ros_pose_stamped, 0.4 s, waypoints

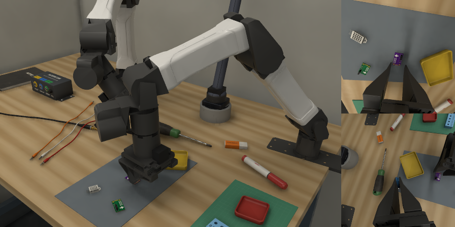R 267 -61 109, -18 55 -81, 95 32 1, 7. L 404 -6 21, -5 2 -100, -98 18 5, 33. Camera 869 380 492, -75 -48 -46, -54 84 0
right_pose: {position: {x: 0.2671, y: -0.0608, z: 0.1093}, orientation: {x: -0.553, y: -0.775, z: -0.180, w: 0.247}}
right_gripper: {position: 0.0071}
left_pose: {position: {x: 0.4038, y: -0.0062, z: 0.0211}, orientation: {x: 0.641, y: -0.767, z: -0.023, w: 0.010}}
left_gripper: {position: 0.0327}

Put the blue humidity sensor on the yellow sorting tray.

right_pose: {position: {x: 0.2737, y: -0.0498, z: 0.1055}, orientation: {x: -0.549, y: -0.789, z: -0.156, w: 0.226}}
right_gripper: {position: 0.0024}
left_pose: {position: {x: 0.4535, y: 0.0226, z: 0.0745}, orientation: {x: 0.668, y: -0.744, z: 0.018, w: -0.006}}
left_gripper: {position: 0.0325}
